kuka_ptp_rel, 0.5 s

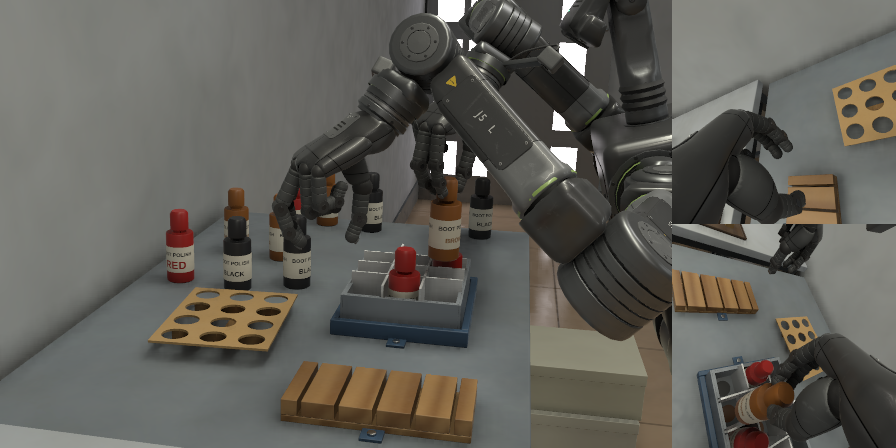R joints 147 -8 -87 91 -81 66 -119, 366 229 993, 0 0 -100, 71 71 0, 19, tips 14 28 124, 23 62 126, 5 63 125, -10 43 56, -22 42 51. L joints 101 78 -45 107 71 -104 43, 480 465 983, 0 0 -100, -91 -42 0, 44, tips 15 -17 124, 24 -76 125, 7 -77 125, -10 -40 66, -22 -39 59. Torso joints 120. Base. Camera 282 1369 1243, 19 -95 -26, -98 -21 2

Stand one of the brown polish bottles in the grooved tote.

R: PTP_REL {A1 0.31, A2 -0.01, A3 -0.25, A4 0.18, A5 0.12, A6 -0.31, A7 0.18}
R: GRIP(3.9)
L: PTP_REL {A1 0.23, A2 -0.06, A3 0.12, A4 -0.07, A5 0.03, A6 -0.22, A7 -0.08}
L: GRIP(44.5)
SET_torso({t1 -1.0})
